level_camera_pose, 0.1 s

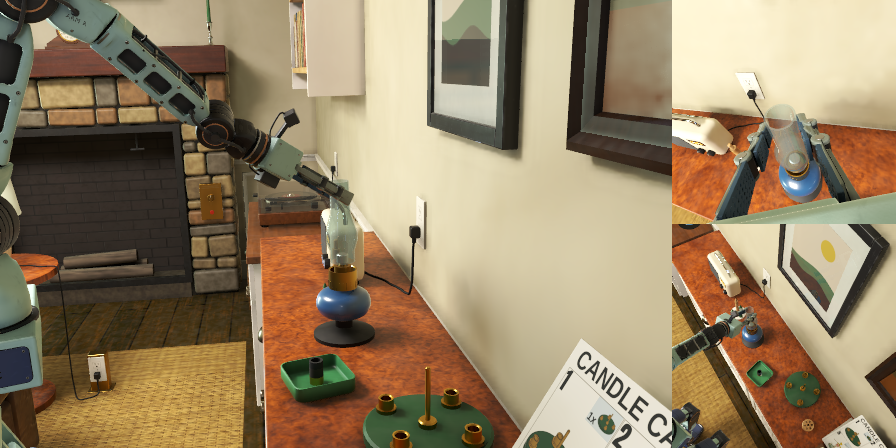R -7 240 1223, 74 54 40, 50 -4 -87, 40. Camera 542, -1 24 97, 100 3 0
R498560556574554540550496413040

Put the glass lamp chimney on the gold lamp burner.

R498560556574554540550496413027
